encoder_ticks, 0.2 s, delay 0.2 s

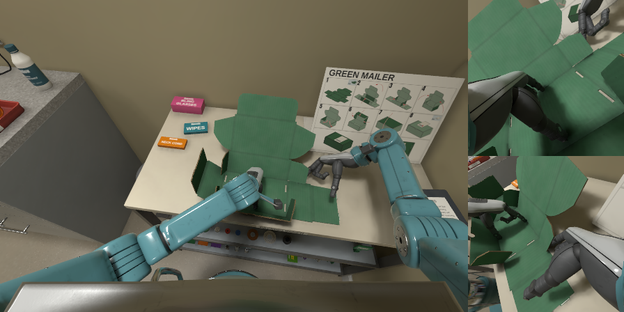R joints 31 23 1 58 61 -99 -16, 416 -273 46, -65 48 -59, 76 48 -43, 72, tips 16 -12 123, 16 106 124, 6 44 74. L joints 25 0 -59 86 -7 -67 55, 411 -79 14, -3 -14 -99, -98 17 0, 68, tips 15 10 123, 15 -102 124, 6 -44 74. Torso joints 377. Base. Head 0 54. Camera 117 0 623, 58 0 -81, 0 -100 0
2399,2308,2056,2704,2742,920,1863,72,16,-12,123,16,106,124,6,44,74,2329,2051,1380,3031,1973,1282,2678,68,15,10,123,15,-102,124,6,-44,74,377,0,0,2048,2047,2668

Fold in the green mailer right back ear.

2352,2316,2060,2790,2781,924,1719,72,15,-12,123,16,105,124,6,44,74,2322,2055,1376,3016,1960,1302,2686,52,13,-5,126,16,-94,127,6,-44,74,376,0,0,2048,2047,2667
